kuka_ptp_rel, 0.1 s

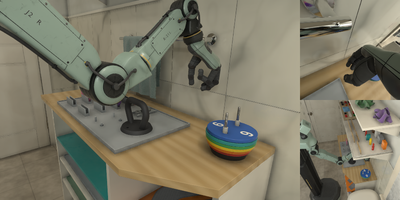R joints -13 39 91 -10 -106 56, 735 147 188, -1 38 -93, 73 -63 -27, 26, tips 19 33 149, 31 79 150, 8 79 150, -13 48 79. Torso joints 579. Base. Camera 224 -427 345, 45 84 -29, 88 -47 1

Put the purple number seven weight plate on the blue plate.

PTP_REL {A1 -3.18, A2 -1.05, A3 2.11, A4 -1.27, A5 -0.07, A6 -1.58}
GRIP(26.2)
